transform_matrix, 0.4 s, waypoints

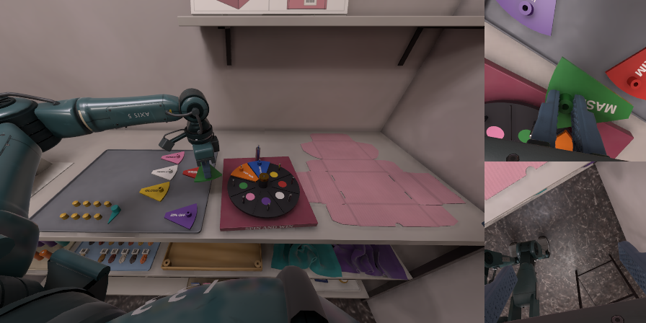R 352 -398 1052, 0 0 -100, 0 -100 0, 110. L 432 228 954, 0 0 -100, 82 58 0, 15. Base. Head 16 40. Camera 111 23 1300, 74 21 -64, 27 -96 0
right matrix: 1.000 -0.001 0.000 0.352 -0.001 -1.000 -0.001 -0.398 0.000 0.001 -1.000 1.052; gripper: 0.110
left matrix: -0.579 0.815 0.000 0.432 0.815 0.579 -0.002 0.228 -0.002 -0.001 -1.000 0.954; gripper: 0.015
base: 0.000 0.000 0.000
head: 0.275 0.698

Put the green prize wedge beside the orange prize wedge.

right matrix: 1.000 -0.001 0.000 0.353 -0.001 -1.000 0.000 -0.398 0.000 0.000 -1.000 1.052
left matrix: 0.088 0.996 -0.001 0.439 0.996 -0.088 -0.010 0.198 -0.010 0.000 -1.000 0.960; gripper: 0.000
